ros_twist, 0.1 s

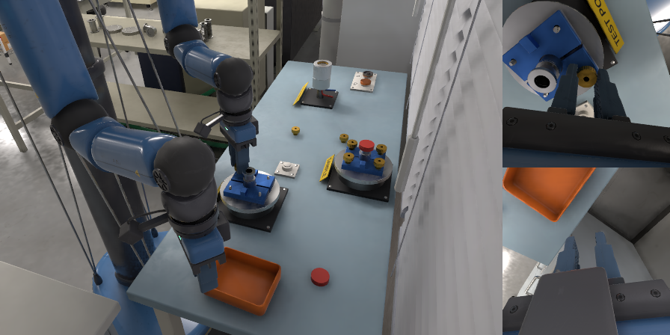R 433 -359 132, 0 -1 -100, 73 -68 0, 24. L 351 -24 92, 0 -1 -100, -74 67 -1, 24. Base. Camera 654 -668 643, -31 72 -62, 93 36 -4

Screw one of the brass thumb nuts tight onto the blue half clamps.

right_twist: {linear: {x: 0.000, y: 0.000, z: 0.000}, angular: {x: 0.00, y: 0.00, z: 0.00}}
right_gripper: {position: 0.024}
left_twist: {linear: {x: -0.004, y: 0.001, z: -0.001}, angular: {x: 0.00, y: 0.00, z: -2.25}}
left_gripper: {position: 0.000}
cmd_vel: {linear: {x: 0.000, y: 0.000}, angular: {z: 0.00}}
